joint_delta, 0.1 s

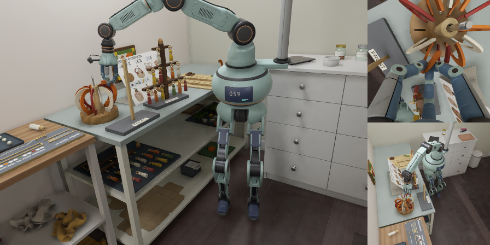R joints 68 54 60 11 57 87, 261 -632 943, 10 -10 -99, -93 -35 -6, 0, tips 0 -11 147, 5 4 145, -5 4 145. Torso joints 288. Base. Camera 1443 136 1283, -87 -28 -40, -28 96 -7

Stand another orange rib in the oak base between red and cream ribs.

R500505492501508500509t500518489i482487487m518488485
